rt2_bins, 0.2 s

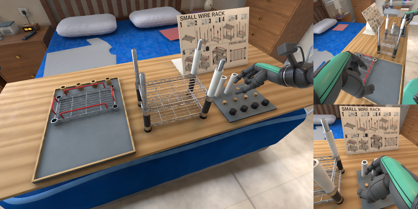R 576 -236 341, 10 54 -83, 99 -13 4, 26, tips 15 18 124, 15 75 125, 7 44 74, -10 41 66, -22 39 59. L 383 434 500, -20 -43 -88, -91 42 0, 27, tips 15 -17 124, 15 -76 125, 7 -44 74, -10 -40 66, -21 -40 59. Base. Head 6 39. Camera 144 8 682, 68 8 -73, 10 -100 -1

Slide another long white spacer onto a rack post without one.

0 148 101 109 128 130 133 187 128 128 128 128 128 128 128 128 128 128 128 128 128 128 128 128 128 128 128 128 128 182 128 128 128 128 128 128 128 128 128 128 128 128 128 128 128 128 128 128 128 128
